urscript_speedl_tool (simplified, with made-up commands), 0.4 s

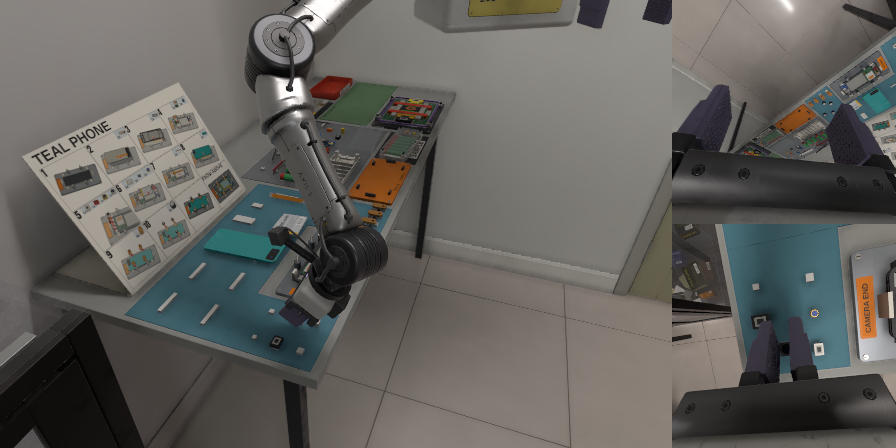R -68 550 558, -53 82 21, 34 -1 94, 13. L 384 122 674, 0 100 0, -97 0 -24, 94. Base. Camera 1413, 0 56 83, 100 0 0

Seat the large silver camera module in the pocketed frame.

right: speedl(in_tool([0.070, 0.206, 0.050, -0.11, 0.01, -0.09]), a=5)
right: rq_move(230)
left: speedl(in_tool([0.000, 0.000, 0.000, 0.00, 0.00, 0.00]), a=5)
left: rq_move(0)
set_base([0.000, 0.000, 0.000])
